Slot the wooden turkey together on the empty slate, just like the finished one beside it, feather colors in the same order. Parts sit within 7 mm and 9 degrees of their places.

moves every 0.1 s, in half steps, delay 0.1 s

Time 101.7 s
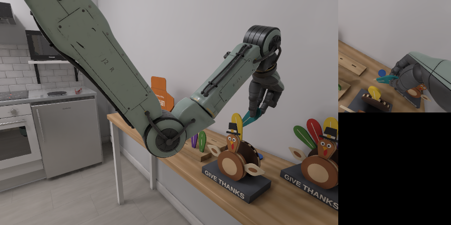C517 R579548399488598517581499558002t519546649i531567650m509566650r486552568e499546350

R547516398517500510500
R541528399517500510500
R534540406515502510500
R518554426511502509500
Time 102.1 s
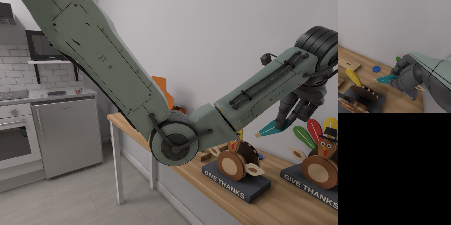C517 R588552380481594529581499558002t519546649i531567650m509566650r486552568e504544340

R503562449509500507500
R490552481
R485532506
R489514511
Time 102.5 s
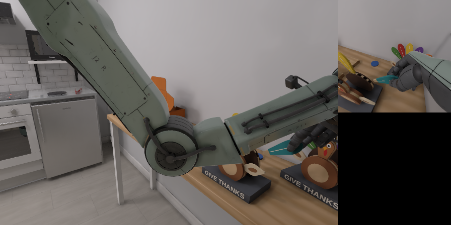C517 R589564369476590536582499558002t519546649i531567650m509566650r486552568e501546334

R497504506
hold
R500500500
R498500500
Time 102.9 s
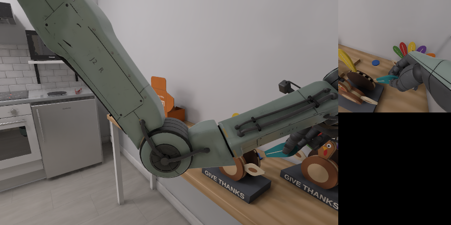C517 R589565370476590535582499558002t519546649i531567650m509566650r486552568e500546335

R492498501504498498500
R488498501506496495500
R490502503506496497500
R492506505
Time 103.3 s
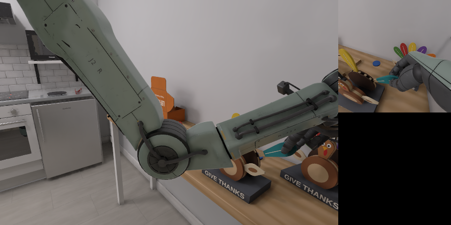C517 R587565370477590537581496559002t519546649i531567650m509566650r486552568e499547335

R493508509
R491508513
R488512515
R488514517
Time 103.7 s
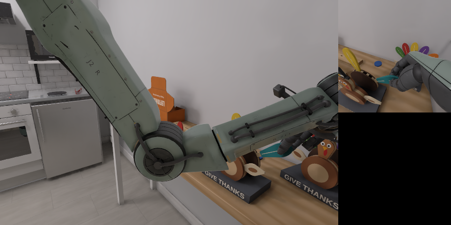C517 R586567372477589538580495560002t519546649i531567650m509566650r486552568e497548335

R491510511
hold
R500500500
hold
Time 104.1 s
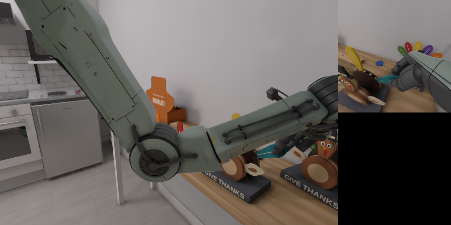C517 R584569374477589538580496560002t519546649i531567650m509566650r486552568e495550336

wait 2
Rt500506498i500497499m500497499
Rt501500500i500499500m500499500
Rt500499500i500501500m500501500
hold
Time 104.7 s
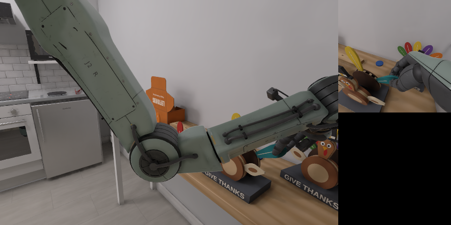C517 R584569374477589538580496560003t520544649i531567650m509566650r486552568e495549336

Rt500499500i500502500m500502500
Ri500502500
Rt500495500i500505500m500505500r500500501
Rt500495500i500505500m500506500r500498505
Rr501497508
